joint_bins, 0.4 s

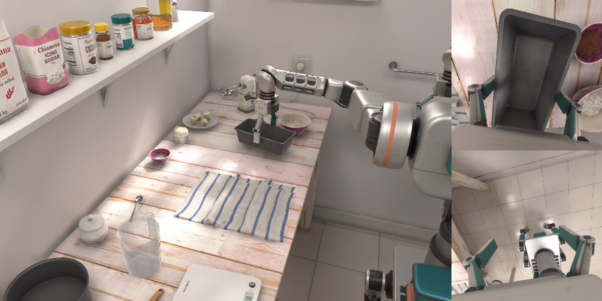R joints 122 0 -94 84 -102 108 -131, 489 75 996, 0 0 -100, 0 -100 0, 144. L joints 95 14 83 88 -44 -121 14, 393 741 871, 0 0 -100, 96 -28 0, 128. Torso joints 204. Camera -1096 384 1720, 80 29 -52, 34 -94 -1

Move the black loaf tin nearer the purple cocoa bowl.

128 128 128 128 128 128 128 255 129 127 137 118 119 142 175 195 128
